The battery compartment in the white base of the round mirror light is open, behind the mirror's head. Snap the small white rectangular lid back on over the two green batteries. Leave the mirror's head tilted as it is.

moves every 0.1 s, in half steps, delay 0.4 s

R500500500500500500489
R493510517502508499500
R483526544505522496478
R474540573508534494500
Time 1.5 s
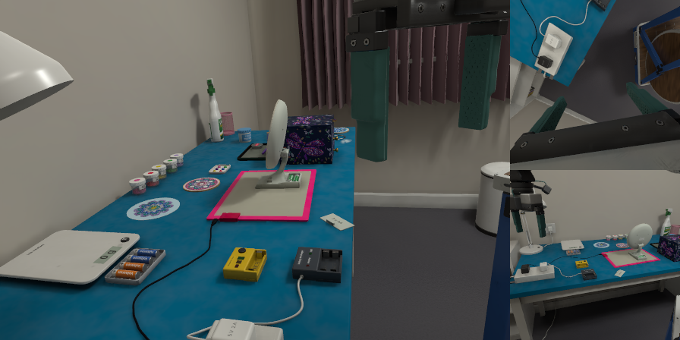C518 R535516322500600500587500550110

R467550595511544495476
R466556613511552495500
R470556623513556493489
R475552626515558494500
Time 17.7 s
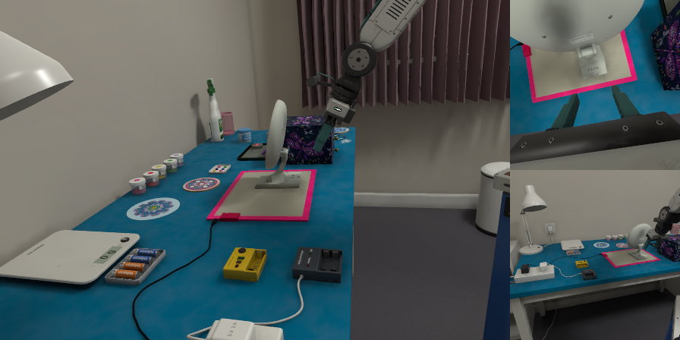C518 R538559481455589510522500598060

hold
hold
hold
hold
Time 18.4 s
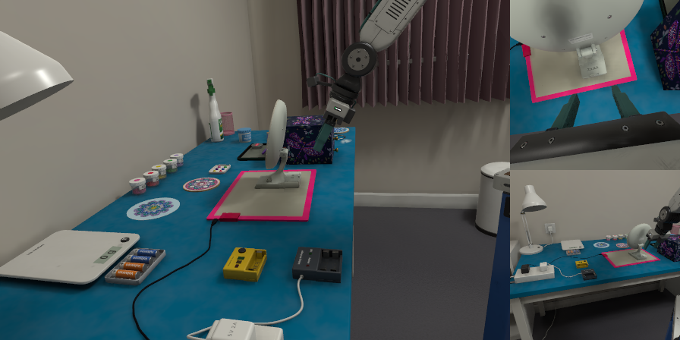C518 R538559481455589510522500598060

done
